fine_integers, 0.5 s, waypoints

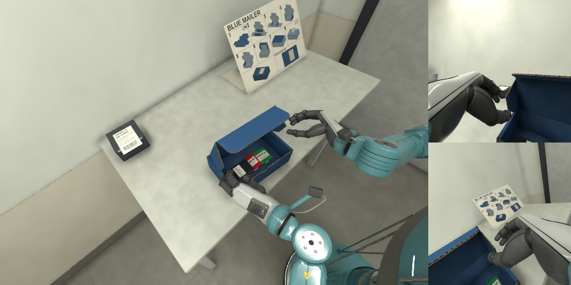R 494 -113 178, 82 33 -47, 37 -93 0, 28, tips 15 25 124, 21 69 125, 4 68 125. L 515 117 168, 70 -43 -57, -70 -57 -43, 29, tips 15 -25 124, 21 -69 125, 4 -69 125. Base. Camera 366 301 675, 45 -36 -82, -73 -68 -10
49448,-11258,17815,-24886,-4781,-15012,2822,1538,2527,12429,2106,6875,12527,363,6823,12526,51540,11655,16780,23644,-14602,14593,2943,1520,-2460,12416,2090,-6890,12541,401,-6915,12510,0,0,0

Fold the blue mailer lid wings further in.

49492,-11132,17788,-24877,-4815,-14964,2871,1542,2508,12420,2103,6898,12532,358,6845,12534,54397,12401,17780,25162,-5960,15198,2837,1504,-2461,12432,2092,-6909,12554,400,-6872,12529,68,3,3
